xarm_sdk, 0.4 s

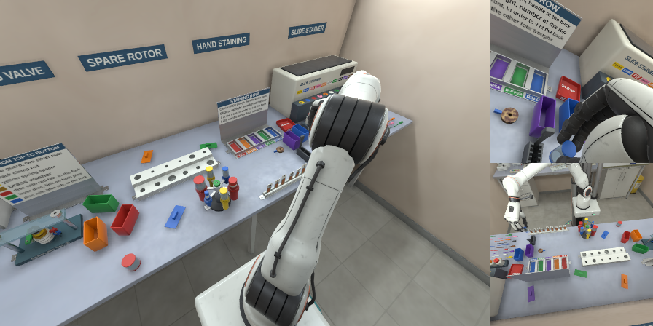R 468 -559 188, 1 0 -100, 94 -35 1, 15, tips 20 46 177, 35 82 178, 9 83 177, -15 61 79, -31 59 72. Base. Head -32 45. Camera 10 111 703, 60 -37 -70, -52 -85 0
arm.set_servo_cartesian([467.6, -559.3, 188.2, 179.5, -0.1, 69.6])
arm.set_gripper_position(91)
arm.move_thumb(20.4, 46.4, 176.7)
arm.move_index(34.6, 81.8, 178.3)
arm.move_middle(8.9, 82.8, 177.2)
arm.move_ring(-14.6, 60.8, 79.4)
arm.move_little(-31.2, 59.4, 72.1)
base.move(0.0, 0.0, 0.0)
head.move(-31.6, 44.8)

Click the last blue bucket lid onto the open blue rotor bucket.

arm.set_servo_cartesian([461.5, -459.2, 194.2, 180.0, -0.1, 61.3])
arm.set_gripper_position(1)
arm.move_thumb(23.2, 66.3, 170.7)
arm.move_index(32.0, 71.6, 174.8)
arm.move_middle(8.6, 75.1, 173.6)
arm.move_ring(-15.0, 61.3, 79.0)
arm.move_little(-30.5, 59.3, 72.0)
base.move(0.0, 0.2, 0.0)
